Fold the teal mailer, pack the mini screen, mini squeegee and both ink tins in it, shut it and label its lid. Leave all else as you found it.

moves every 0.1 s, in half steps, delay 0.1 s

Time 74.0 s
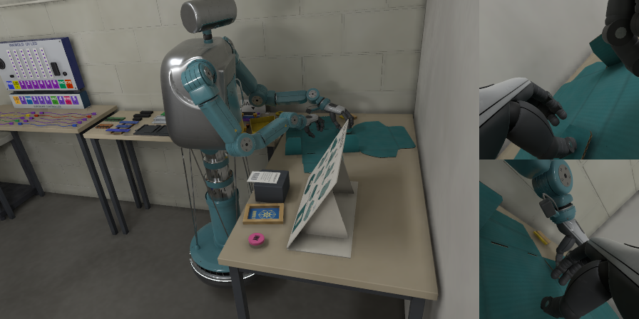C529 R567693651536589527571455554030t515524624i521569626m504570625e482662575 L606695662533590472431543558030t514475624i521430626m504430625e506659709

R476534519
R494528503 L500498504497500494500t501505501
R500516498 L499480512488498485500
Rt500497501 L499464522481498478500
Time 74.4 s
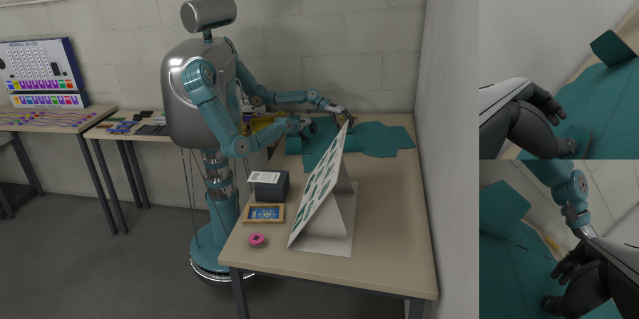C529 R562698655537588529569453555026t515528624i521569626m504570625e477664577 L606694662535589470432546558032t515477625i521430626m504430625e506659709

Rt500494501 L498458532481496474500
L499460542481494474500t500500499
Rt501492502 L501462558481490476500t500499499
Rt501491502 L503472556490496481500t500497499
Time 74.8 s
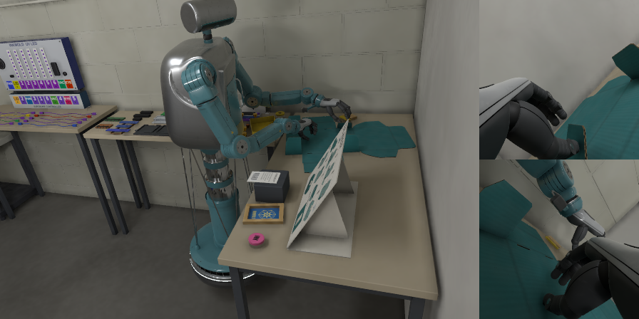C529 R562698655536588529569453555025t515529623i521569626m504570625e477664577 L606685670551576460441565547034t515479625i521430626m504430625e500661713

Rt501490502 L505490528505512489500t500497500
Rt501489502 L508504503518524496500
Rt501489502 L509508495524526497500
Rt501488502 L507510495524528499500
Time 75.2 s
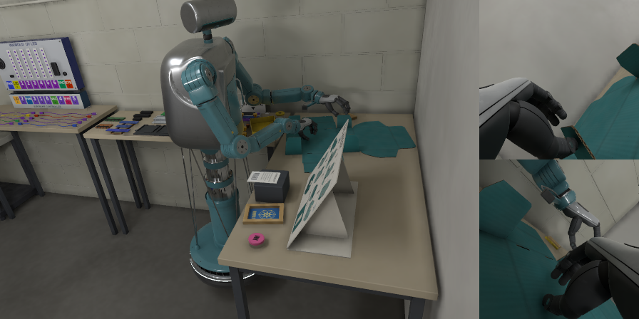C529 R563698655536588529569453555026t515528624i521569626m504570625e477664577 L607683675553574459450566556031t515476624i521430626m504430625e500660717

Rt500488502 L507510495524528499500
Rt501487502 L507510495524526499500
Rt501487502 L507512495524526499500
Rt501486502 L508510497524528499500
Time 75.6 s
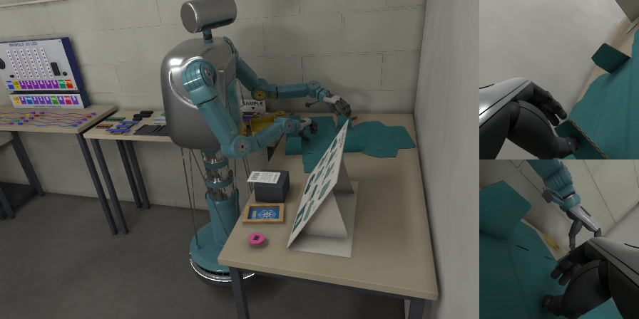C529 R563697655537588529569453555027t515527624i521569626m504570625e477664577 L608685674546581463464555576031t515476624i521430626m504430625e509654719

L506510497524528499500
Rt501485501 L506510497524526499500
L505512495522526499500
Rt501485501 L505512495522528499500
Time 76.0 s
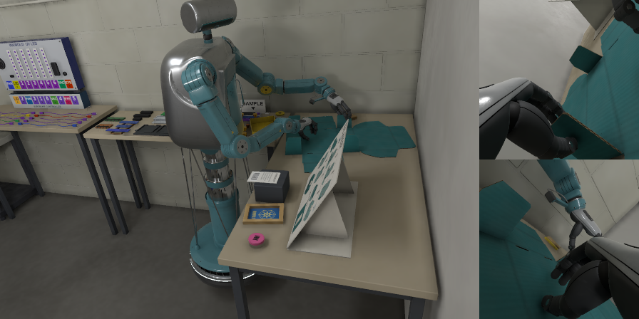C529 R563697655537588529569453555028t515526624i521569626m504570625e477664577 L609688673540586469482541590031t515476624i521430626m504430625e518648719

Rt501485501 L505512495524528499500
L504508500520522500500
Rt500485502
Rt500485502
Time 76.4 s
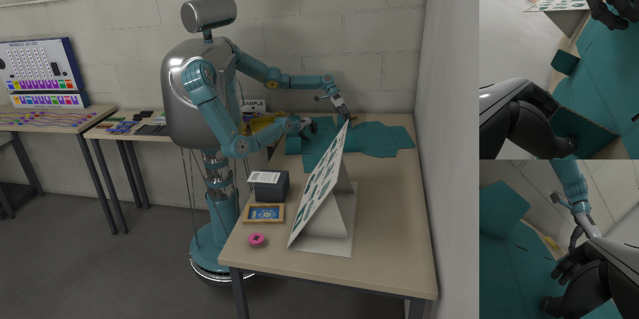C529 R563697655537588530569453555029t516525624i521569626m504570625e477664577 L610690673536590475499527596031t515476625i521430626m504430625e527640715

L502502500
L502502500500500500500
hold
L504498504500502500500t500495500i500506500m500505500
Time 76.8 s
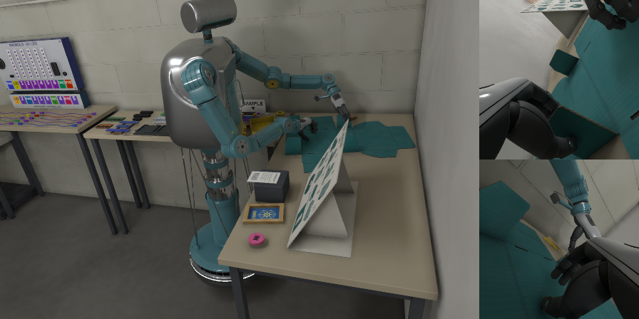C529 R563697656537588530569453555030t515525624i521569626m504570625e477664577 L610690673536590476499527596031t515476625i521430626m504430625e527640715

Rt500485501 L510496515500504502500
L512496519500504502500t500495500i500506500m500505500
L507498511t500495500i500506500m500505500
Lt500496500i500506500m500505500
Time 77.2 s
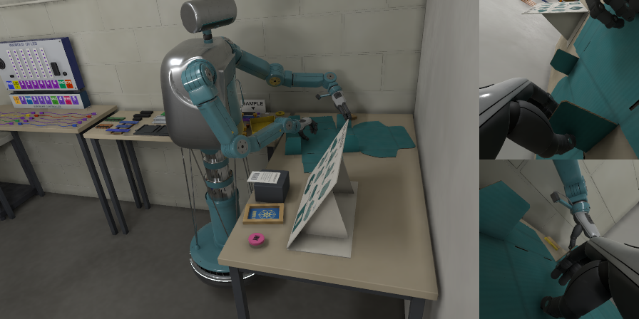C529 R563697656537588530569453555030t515524624i521569626m504570625e478664577 L612689676534590475501527596020t515471625i521437626m504436625e530636714

Lt500495500i500506500m500505500
Lt500495500i500507500m500505500
Lt500495500i500507500m500505500
Lt500495500i500506499m500505500
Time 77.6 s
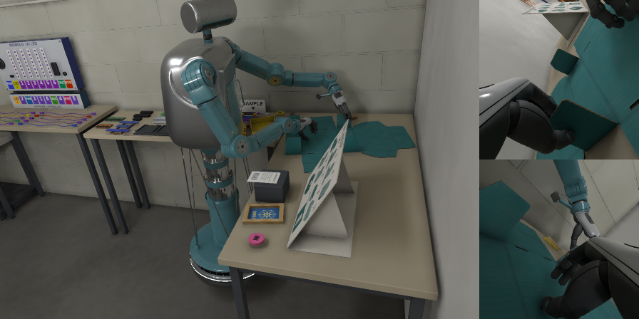C529 R563697656537588530569453555030t515524624i521569626m504570625e478664577 L612689676535590475501527596007t516465625i521444626m504442625e531635714

Rt499485501 Li500504499m500505500
Lt500496498i500504498m500501499
Lt501488495i499508497m500503497
R500512498 Lt502480492i499512495m501505496
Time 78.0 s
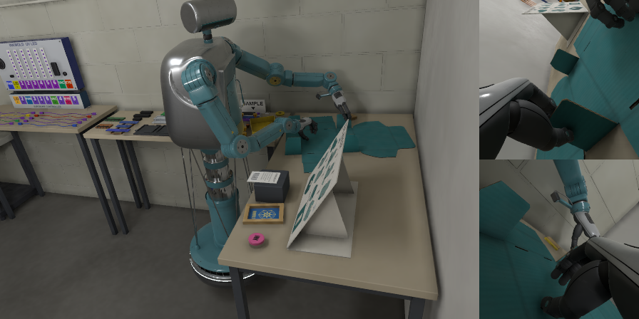C529 R563697656537588530569453555030t515524624i521569626m504570625e478664577 L612689676535590475501526596002t515464625i521449625m504444626e531635714

R504502504498504502500 Lt502479492i499513495m501506497
R503498510498506502500 L498500502
R498500516t500489501 L495500511m500506497
R491504523t501493501 L490500521500502500500
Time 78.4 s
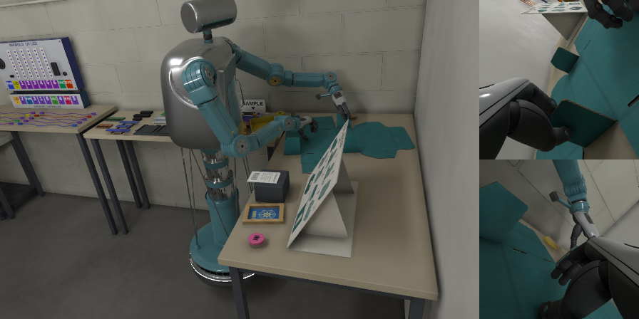C529 R563696657536589528570454554037t514517625i521569626m504570625e477664579 L612689676534590475501526596000t515461624i523450625m505445625e530636714

R484506534500504500500t502497501e487504530 L485500530t503482493i496513494
R480508537t502500500e487504528 L484500534500502500500
R483508530t503502500e492502521 L487500528500504500500
R490508519500502500500t503503500e496502515 L492500517
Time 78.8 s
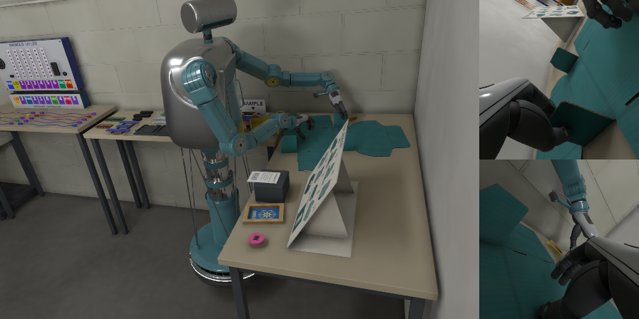C529 R560696664537589527571454553038t514517625i521569626m504570625e475665585 L608690683534591475502526596000t514461624i519450625m504445624e528638719

Rt502503500 L497500506
Rt502503500
R500504500t501503500
Rt501503499
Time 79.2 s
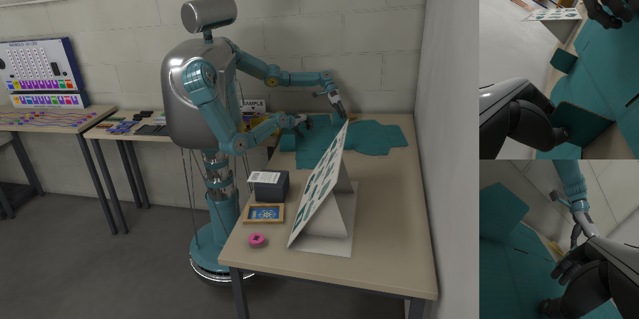C529 R559696666537589527572454552033t516521625i521569626m504570625e475665586 L608690684534590474503526596000t513461624i519450625m504445624e527638720

Rt501503499 Lt506481493m500505498
hold
Rt499501500 L500498500
R500502500
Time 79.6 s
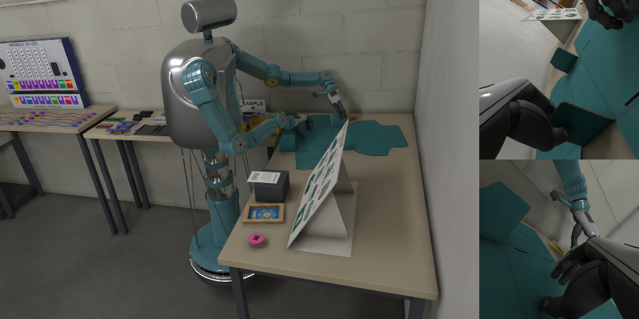C529 R559697666537589527572454552030t516524624i521569626m504570625e475665586 L608689684534591474503526596000t514461624i519450625m504446624e527638720

hold
hold
hold
Re509496493
Re527490477
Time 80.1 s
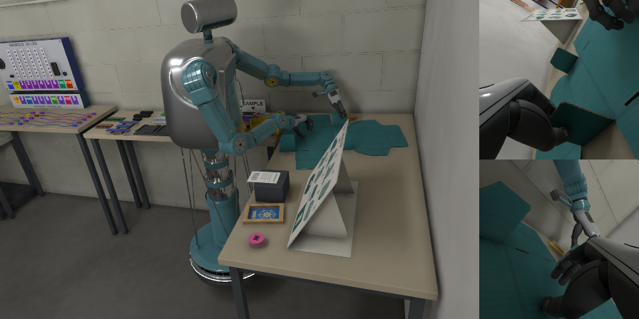C529 R559697666537589527572454552030t516524624i521569626m504570625e474665587 L608689684534591474503526596000t514461624i519450625m504446624e527638720

Rt499500500e542486465 L500500500
Re550482462
Re552476464
Re553472468
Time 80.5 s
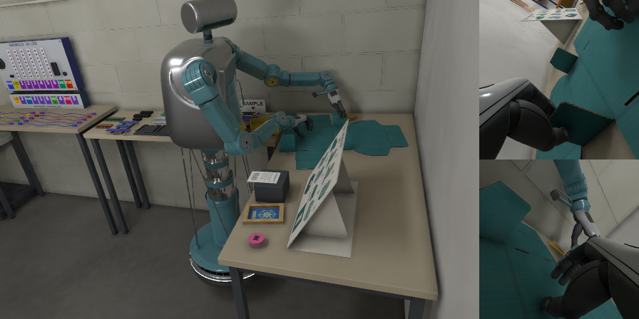C529 R559697666538589527572454552029t515525624i521569626m504570625e482662580 L608689684534590474503526596000t514461624i519450625m504446624e527638720

R500500500e551468472
Re552466478
hold
R500500500t501500500
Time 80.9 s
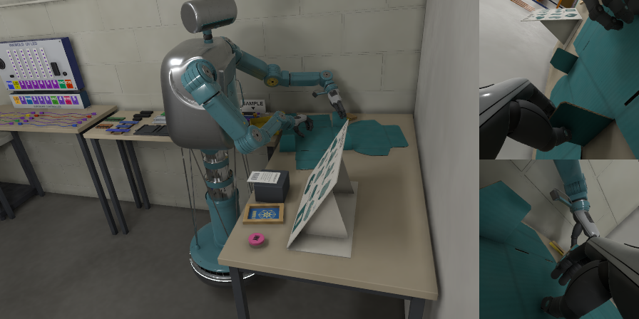C529 R559697666538589527571454552029t515525624i521569626m504570625e493656574 L608689684534590474503526596000t514461624i519450625m504446624e527638720

hold
hold
R500506498e504498498 Lt507481492i501514493m500504498
R500512496
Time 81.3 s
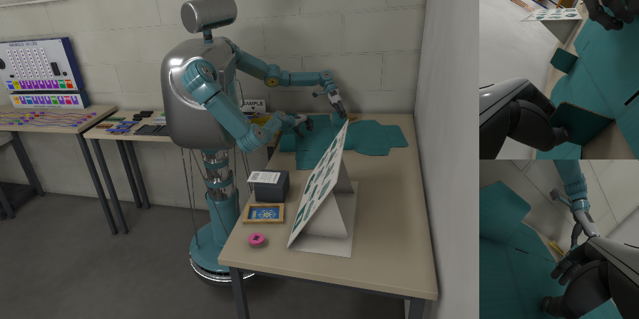C529 R559697666537589527572454552029t515525624i521569626m504570625e494655574 L608689684534590474503526596000t514461624i519450625m504446624e527638720

R501516494500502500500
R501518494t499497500 L498498500
R501518494 L484488500504502496500
Rt498493501 L468478502507504491500
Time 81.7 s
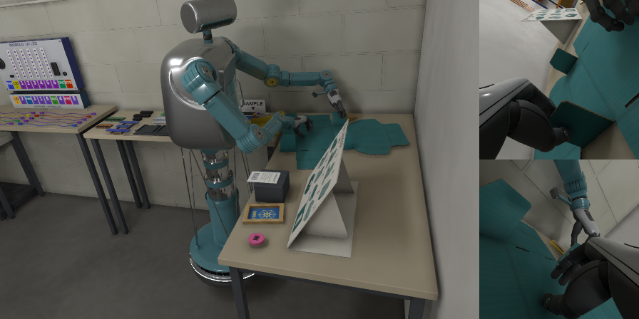C529 R559698665538588528572453552025t516530623i521569626m504570625e494655573 L607689684534590474504526597000t514461624i519450625m503445624e527638721

Rt498492502 L456478503509506489500
R504514498t497490503 L450484506509506489500
Rt496489503 L446490504509504489500
Rt495489502 L444498505509504489500
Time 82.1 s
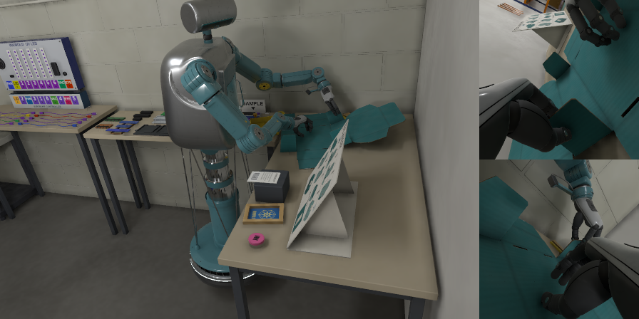C529 R559698665537589528572454552025t518529623i521569626m504570625e494655573 L599684685542588480509518598000t514461624i519449625m503446624e517645729

Rt494488502 L446506504509506489500
Rt493487502 L446512504509506489500m501502499
L448518504509504489500
Rt492487502 L452524504507504491500
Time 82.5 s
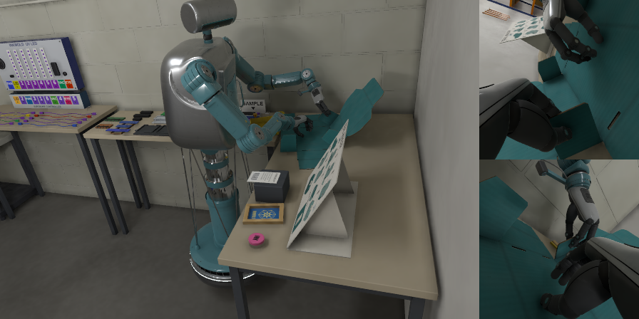C529 R559698665537589528572454552027t518527624i521569626m504570625e494655573 L589685687550585484513510599000t515461624i519448625m504447624e505649737

Rt492486501 L460532503507504493500
Rt492486501 L470536504507502493500
Rt492485501 L484530502t503483493i500518492
Rt491485501 L494518503
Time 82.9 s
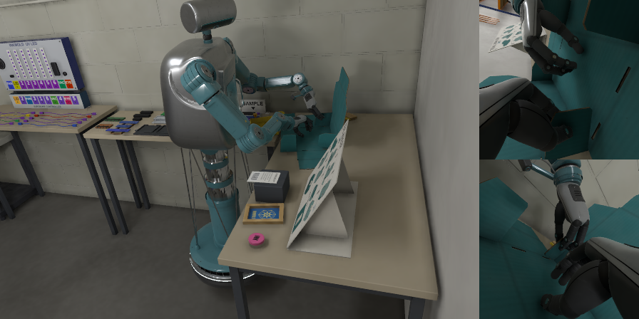C529 R558697666537588528572453552027t517527624i521569626m504570625e494655573 L582689687555583487515505599000t517460623i519447626m504447624e496651741

Rt491484501
Lt500483493i496515493m500501500
Rt492484500
Rt492483500 L502510498500502502500t500479491i496519491m500502499
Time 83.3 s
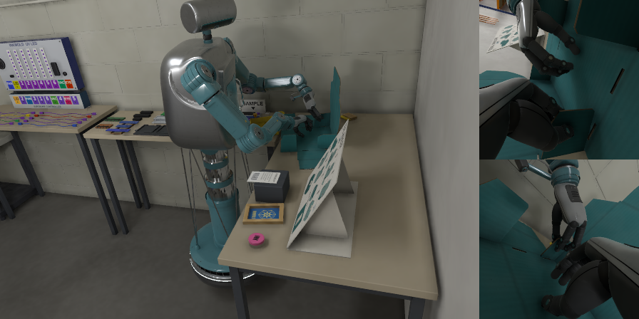C529 R559697666537588528572453551027t515527624i521569626m504570625e494655573 L581691688555582488515505599000t518460623i522448626m504447624e495651741

L504510496500504504500t503469484i497528485m500507497
Rt494483501 L505512493500506504500t504468482i498529483
Rt495483501 L511512491500512502500t504468482i498530483
R503516492t496483501 L514510486500516502500
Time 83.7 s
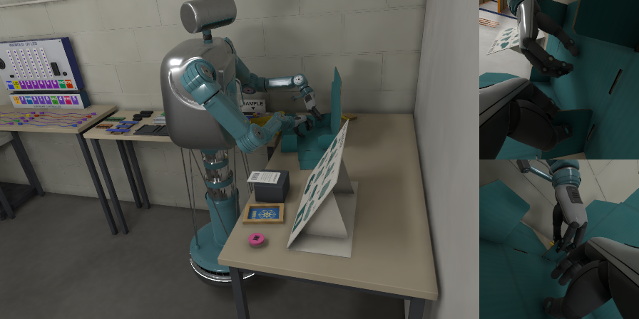C529 R559697665538588528572453551028t512526624i521569626m504570625e494655573 L582691687554583486518505598000t517459623i521447626m504448624e497651740

R501502492t498482501 L511510491
R494486499 L508510497502504502500
R472480521500494500500t501485501 L512512501
R453484548500488500500t503493501 L520512502
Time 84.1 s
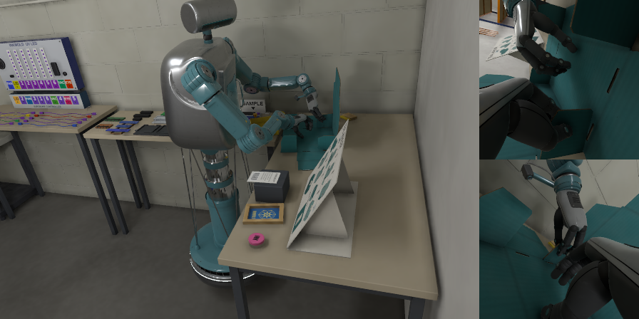C529 R558695665537589527572454552042t510512625i521569626m504570625e494655572 L584691685553583482524505597000t518459623i521447626m504448624e500651739

R445486561498486500500t504510500 L523510503
R443488561498484500500t504514500e504498530 L523510505t502469483
R443490559498484500500t503513499e506498530 L525510505
R448496554498486500500e502500530 L525512505
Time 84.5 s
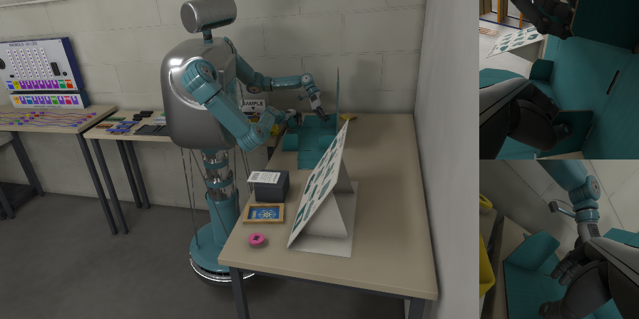C529 R547693676535589530567454559037t513517625i521569626m504570625e494655577 L588691685553583482524505597000t517459623i521447626m504448624e504650736

R466514536 L517518504
R486528516500496500500 L506526501
R494524503
R500510500 L498522502502500502500
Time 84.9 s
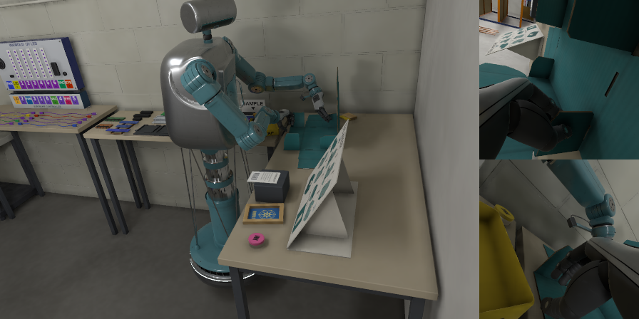C529 R539695684533589531562455564030t515524624i521569626m504570625e493656582 L591692686553583482524506597000t516459623i521448626m504447624e507649734

hold
hold
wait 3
R504500500 Lt503469484i496531482
hold
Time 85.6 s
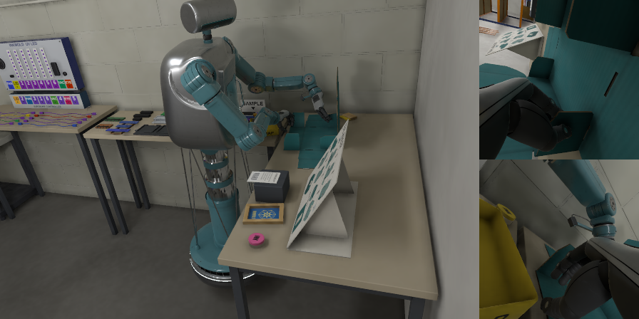C529 R539696684533589531562455564030t515524624i521569626m504570625e492657582 L591692686554582482524505597000t516459623i521448626m504447624e506649734

hold
hold
R504510502500498502500
R508518503502496504500
R518514500
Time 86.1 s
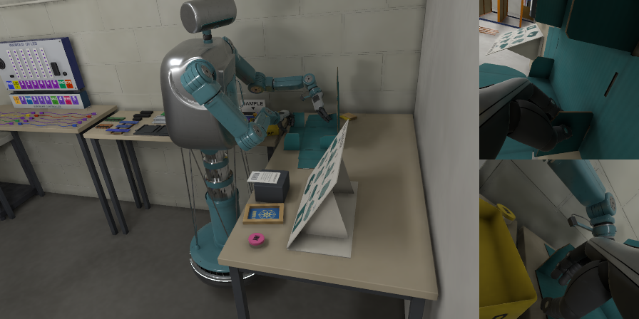C529 R540697684532589532562455564030t515524624i521569626m504570625e492656582 L591692686554582482524506597000t516459623i522448626m504447624e506649734

R528506495
R522500495
R514494496
R510484499t495502500
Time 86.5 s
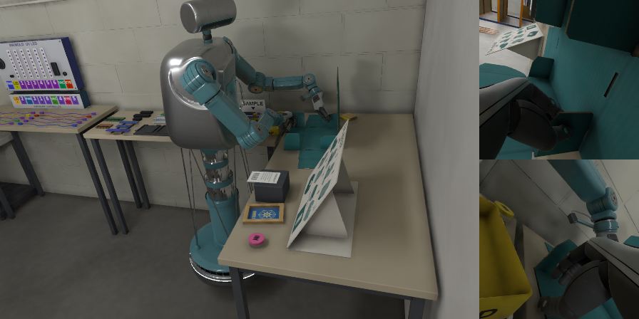C529 R542698684530589533562455564031t519523624i521569626m504570625e494655582 L591692686554582482524505597000t515459623i522448626m504447624e506649734

R510474499t495504500
R512466497498500500500t494505500
R516462496496500502500t497504499
R522460497495500505500t500500499e540468495
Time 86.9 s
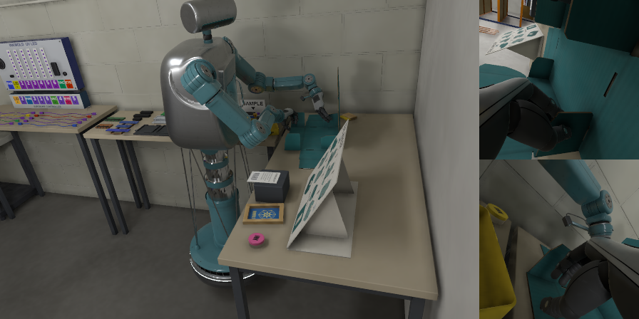C529 R544693683531589533562455564030t514524625i521569626m504570625e497653581 L591692686554582482524506597000t515459623i522448626m504447624e506649734

R530460496495500505500t501499500e544462497
R540464495495500505500t501499500
R549470492496500504500
R555478489496498504500
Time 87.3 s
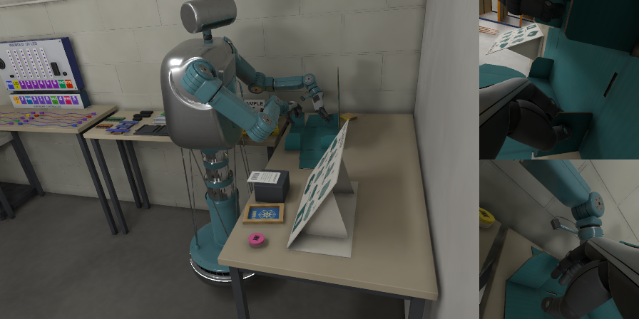C529 R550684682528592529563460566030t514525624i521569626m504570625e505646581 L591692686554582482524506597000t515459623i522448626m504447624e506650734

R553486488496500502500
R533494492
hold
R504502500
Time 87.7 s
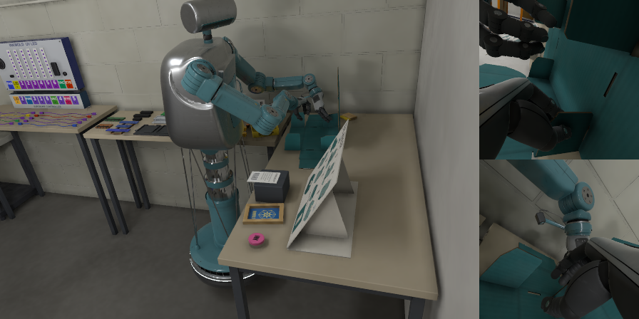C529 R559681680526593527564462567029t515525624i521569626m504570625e510640581 L591692686554582482524506597000t515459623i522448626m504447624e506650734

Lt504469484i496531481
R500498498498502500500
R482488480493510493500
R467476460486518486500e485518476
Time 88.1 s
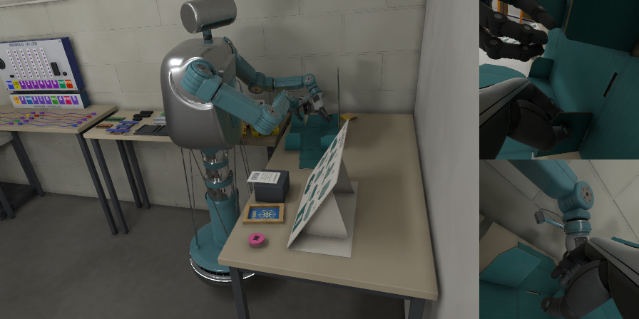C529 R560681680526593527564463567029t515525624i521569626m504570625e510640581 L591692686554582482524506597000t515459623i521448626m504447624e506650734

R457468447482524482500e485516474
R457466443480524480500
R452470435476518481500
R451476425470510485500
